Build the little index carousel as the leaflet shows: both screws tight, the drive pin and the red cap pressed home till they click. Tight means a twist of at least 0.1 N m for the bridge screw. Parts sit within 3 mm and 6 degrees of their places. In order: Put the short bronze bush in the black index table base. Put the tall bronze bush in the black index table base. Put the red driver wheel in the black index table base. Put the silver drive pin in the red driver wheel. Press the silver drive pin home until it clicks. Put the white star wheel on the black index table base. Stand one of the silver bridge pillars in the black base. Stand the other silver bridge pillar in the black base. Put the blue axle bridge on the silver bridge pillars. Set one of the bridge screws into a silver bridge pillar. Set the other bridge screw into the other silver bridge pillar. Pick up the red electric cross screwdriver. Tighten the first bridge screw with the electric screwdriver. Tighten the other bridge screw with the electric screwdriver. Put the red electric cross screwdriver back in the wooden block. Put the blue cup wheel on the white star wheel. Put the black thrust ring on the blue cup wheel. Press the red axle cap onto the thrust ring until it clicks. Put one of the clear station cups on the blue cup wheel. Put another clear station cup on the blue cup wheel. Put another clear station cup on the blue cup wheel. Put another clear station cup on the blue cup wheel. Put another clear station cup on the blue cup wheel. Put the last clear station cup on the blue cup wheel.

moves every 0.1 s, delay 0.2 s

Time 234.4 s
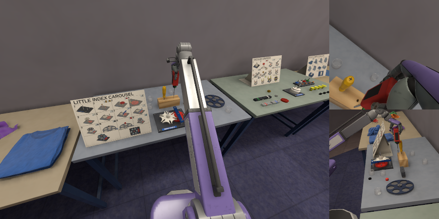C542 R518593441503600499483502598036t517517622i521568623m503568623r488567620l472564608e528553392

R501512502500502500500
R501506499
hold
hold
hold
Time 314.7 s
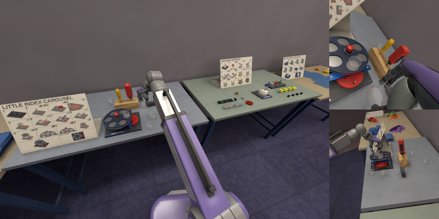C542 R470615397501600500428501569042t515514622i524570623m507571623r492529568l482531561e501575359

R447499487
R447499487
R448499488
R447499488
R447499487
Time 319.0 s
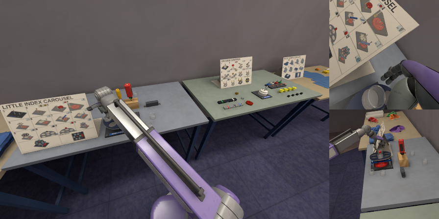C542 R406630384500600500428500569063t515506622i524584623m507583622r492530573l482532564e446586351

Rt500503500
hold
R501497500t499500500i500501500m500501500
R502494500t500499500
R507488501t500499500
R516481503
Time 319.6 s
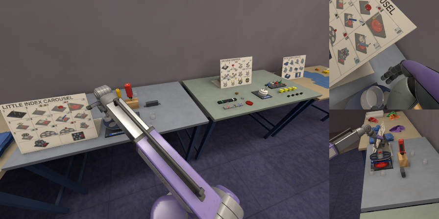C542 R406629384500600500428500569058t515511622i524584623m507584623r492531578l482533570e446585351

R530483508
R544493512
R552502515
R555506516
R556506516
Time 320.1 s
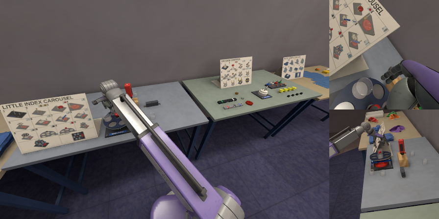C542 R417623387500600500428500569060t515510622i524585623m507585623r492531578l482533570e456580353

R556506516
R556505516i500501500
R555505517
R555506517
R555507516
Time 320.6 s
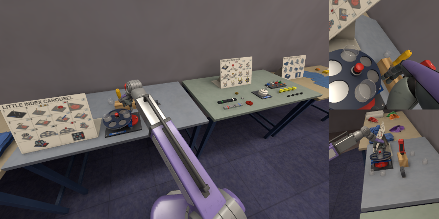C542 R445626396499600500428500569060t515510622i524585623m507585623r492531578l482533570e481584359

R554511515t500499500m500501500
R551519514
R541529512
R528537508
R516536504
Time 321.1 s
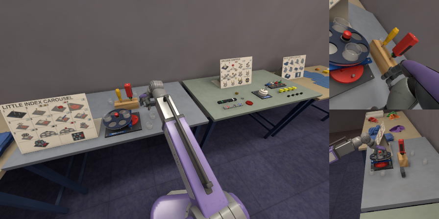C542 R473632404499600500428500569061t515509622i524586623m507586623r492531578l482533570e504589365

R507527501
R503514500
R501505500
hold
R501499499
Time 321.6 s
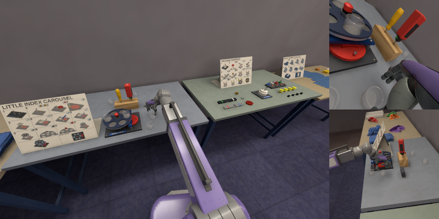C542 R481648406500600500428500569062t515509622i524586623m507586623r492531578l482533570e511602366

hold
R501500499
R501505498
R501511498t500502500i500498500m500498500
R501514498t500504500l501500500
R501514499t500507499i499497500m499497499r500499496l501499497
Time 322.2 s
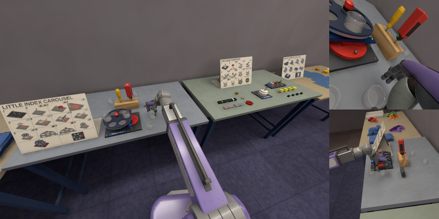C542 R481650406500600500428500569061t515509622i524586623m507586623r492531578l482533570e511603366

R501508499t500501500i499500500m500499500r499500500l500500501
Rt500498500r500500501
R501499500501500500500i500501500
Rt500501500i501497500m500497500l501500501
Rt500504500i501496500m500495500
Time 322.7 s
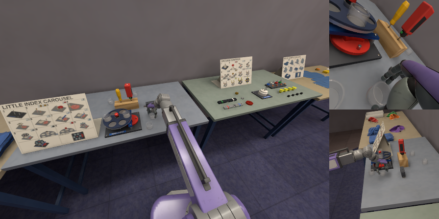C542 R481654406500600500428500569057t515512622i523584623m507584623r491531578l481532570e511608365

R501499499i500496500m500495500
Rt500503500i500496500m500495500
Rt500502500i500496500m500495500
Rt500502500i500495500m500495500
Rt500502500i500495500m500495500
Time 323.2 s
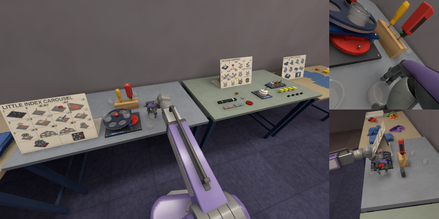C542 R481655406500600501428500569048t515515622i524579623m507577623r492531579l482532571e511608365

Rt500498500i500494500m500499500
Ri500494500
Rt500502500i500499500m500498500
Rt500509499i499499500m500496499r500499497l500500498
Rr500499496l501499497
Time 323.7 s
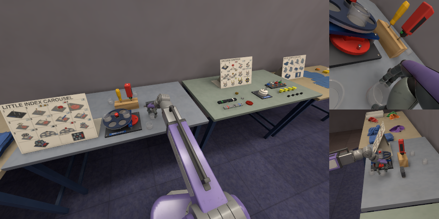C542 R481655406500600501428500569044t515514622i524573623m507574623r492531579l482532571e511608365

Rt501509499i500497500m500496499r500499496l501499496
Ri500495499m500495499r500499496l502499496
Rt500507499r500499496l501499496
Rt500507499r500499496l501500497
Ri499497500r500499496l501500498
R501498499
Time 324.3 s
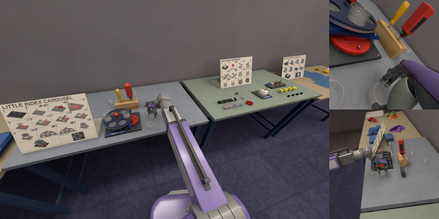C542 R481655406500600501428500569042t515516622i524573623m507573623r492530573l483531565e511608365

R501493499r500500497l500500499
R501485500
R501471500
R500460499r500500497
R496451498500498500500
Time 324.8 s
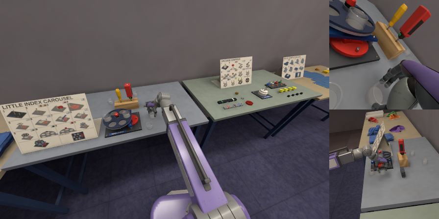C542 R481650406500600501428500569042t515516622i523573623m507573623r492529570l483530562e511605365

R490448498500496500500
R479452497500492501500
R468459496499489501500
R457470495499485500500
R451480494500483500500
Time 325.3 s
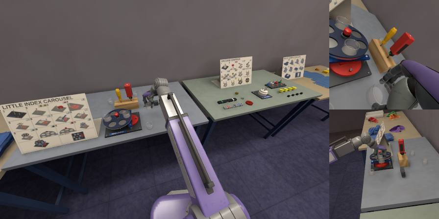C542 R474627405500600501423499563042t515516622i523573623m507573623r492529568l483530561e508586367

R448490493500482500500
R448496493500482501500
R446499494500482501500
R446499493500481501500
R446499493500481501500
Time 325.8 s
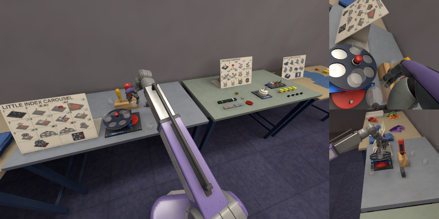C542 R448619402500600500407500537042t515516622i523573623m507573623r492529568l483530561e488577373

R446499493500481501500
R447503494500482501500
R450509494500483501500
R461521495500487501500
R474529496500491501500
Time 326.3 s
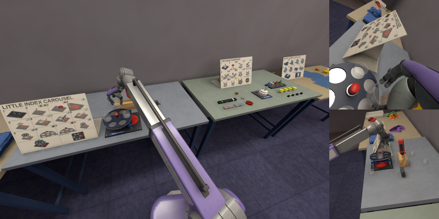C542 R420620399500600500400500504042t515516622i523573623m507573623r492529568l483530561e464577381

R488528498500495501500
R497519499
R501509499
hold
hold
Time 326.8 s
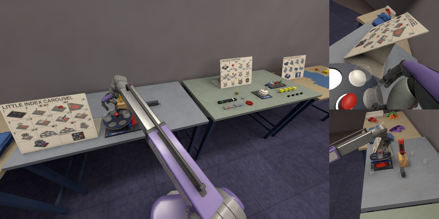C542 R410632398500600500400500493041t515516622i523572623m507573623r492529568l483530561e452587384

hold
R501502499
R500505498
R500506499
R501505499
hold
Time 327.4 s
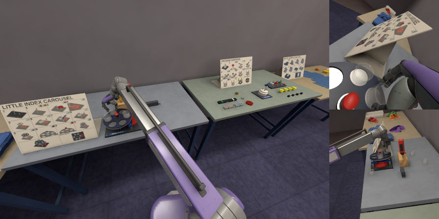C542 R409634398499600500400499493041t515516622i523572623m507573623r492529568l483530561e452589384

R501500499
hold
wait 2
R501499500t500504500i500499500m500498500r500500499
R501500500t501500500i501500500m500499500r500500501
Rt500499500i500501500m500501500r499500500
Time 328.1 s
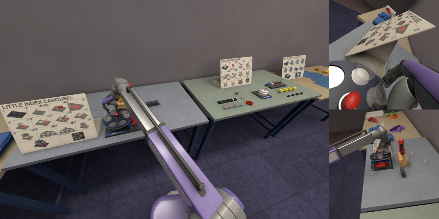C542 R410636398499600500400499493041t515516622i523572623m507573623r492529568l483530561e452590384

Rr500500499
Rt499499500i499502500m500502500r500500499
R501498499
R501492499t499495500i500505500m500505500r499500500
R501487499t500493500i500511500m500509500r500501503l500500504
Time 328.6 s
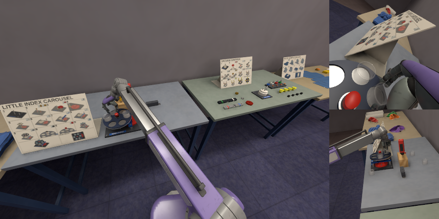C542 R410636398499600500400499493044t516514622i523573623m507575623r492529569l483530561e452591384

R501484499t500495500r500500505l500501506
R501485499t500499500i500506500r500500505
R501490499t500502500r499501503l500502505
Rt500503500r499501503l500501502
Rl500501502
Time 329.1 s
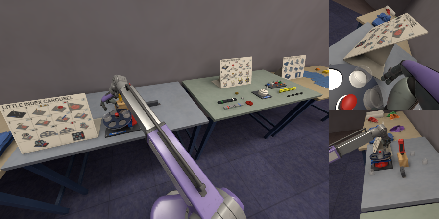C542 R410630398499600501400499493060t515508622i523584623m507584623r492529574l482531566e452586384

Ri501500500r500501502l500501502
hold
R501497499t500499500i500501500m499501500
R501494499
R506488498
R513481497500502500500
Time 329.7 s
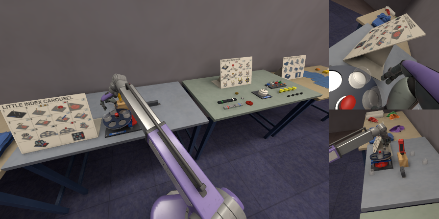C542 R410629398499600500400499493059t515511622i524585623m506584623r491531578l482533570e452585384

R525482494500504500500
R539492490500505500500
R549501488500506500500
R552504487500507500500
R552505487500507499500
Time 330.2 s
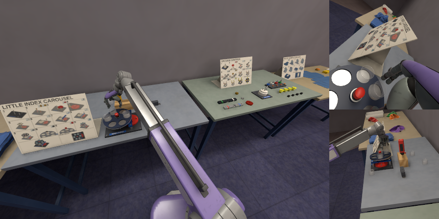C542 R422624395499600501400499499060t515510622i523585623m506585623r491531578l482533570e461580380

R552505487499506499500
R552505487499506500500
R552505488500507500500
R552506487500507499500i500501500m500501500
R552507487500506499500
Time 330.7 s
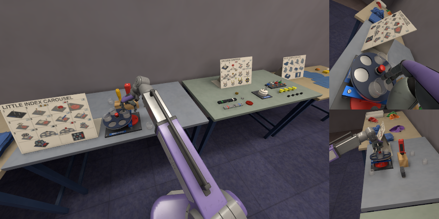C542 R448627388499600500401499511060t515510622i523585623m506585623r491531578l482533570e486584369

R549513488500506499500
R545523490500506499500
R535532492499505499500t500499500
R523536495
R512533497500501500500
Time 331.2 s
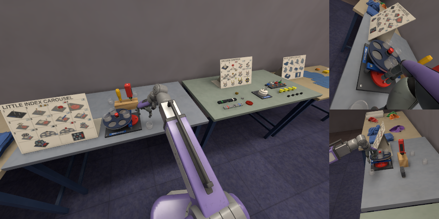C542 R472635383499600501402499522061t515510622i523586623m506586623r491531578l482533570e507590358

R506523499
R502513499
hold
hold
hold
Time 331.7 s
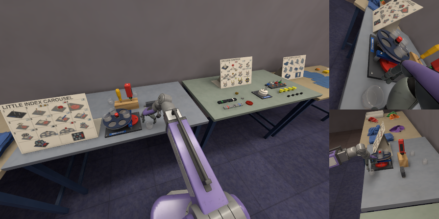C542 R477648381499600500403499524062t515509622i523586623m506586623r491531578l482533570e513603355

R501505499500501499500t500501500i500501500l500500501
R501512499t500503500i500503500m500499500
R501516499t501507499i500501500m500497499r500499497l501499498
R501515500t500501500m500499500r499500500l501500501
R501508500500500500500i500498500r499500500
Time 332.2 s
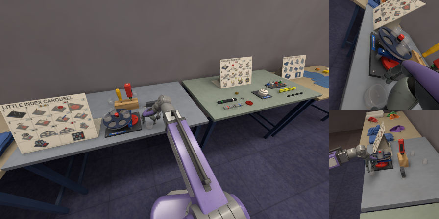C542 R477651381500600500403500525061t515510622i523588623m506585623r491531578l481532570e513605355

Rr500500501
Rt500499500i500497500
Rt500503500i500497500m500496500
Rt500505500i500496500m500495500
Rt500504500m500495500
Ri500497500m500494500
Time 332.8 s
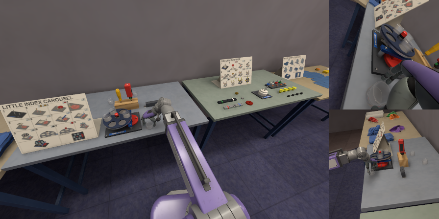C542 R477654381500600500403500525058t515511622i523584623m506584623r491531579l482532571e513608355

Rt500501500i500497500m500494500
Rt500501500i500497500m500494500
Rt500502500i500497500m500494500
Rt500503500i500497500m501497500
Rt500498500i500496500m501499500
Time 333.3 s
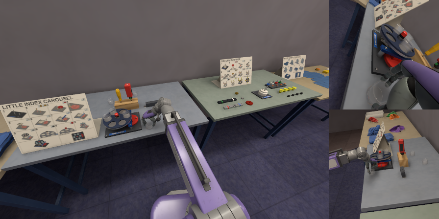C542 R477654381500600500403500525047t515515622i523580623m506575623r491531579l482532571e513608355

Ri500495500m500500499
Ri500494500
Ri500494500
Rt500503500i500498500m500499500
Rt500509499i500497500m500497500r500500497l501500499
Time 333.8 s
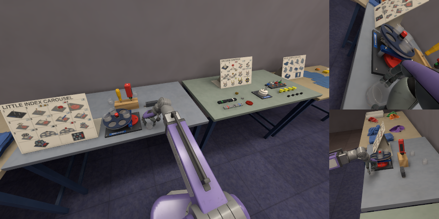C542 R477654381500600500403500525045t515513622i523574623m506574623r491531579l482532571e513608355

Rt501510498i500497499m500496499r500499496l501499496
Ri500495499m500496499r500499496
Rt501508499i499494499r500499496l501499496
Rr500499496l501500496
Rt500508499m500496499r500499496
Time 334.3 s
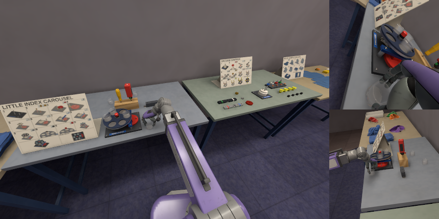C542 R477654381500600500403500525042t515516622i524573623m506572623r491530575l482531567e513608355

R501498499r500499496l501500497
R501493499t500508499r500499496
R501485500t500507499i500495499m500497499r500500497l501500500
R500472500
R497460499500499500500
R491453498500497500500r500500499
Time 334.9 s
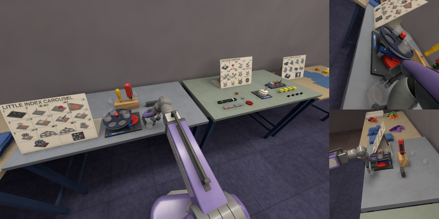C542 R477652381500600500403500524042t515515622i524572623m506572623r492529570l483531562e513606355

R483452497500496500500t501508499i499495500
R471458496499494500500t501509499r500500498
R460468494499492501500l501500500
R452480494500490501500
R448489493500489501500r500500497
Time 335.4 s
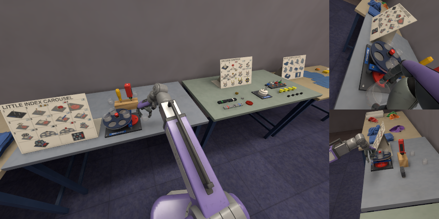C542 R469630380501600500402501519042t515515622i524573623m506572623r492529570l483531562e506587356

R447496493500489501500
R448500493500489501500
R455509494500490501500
R464517495500492501500
R480520497
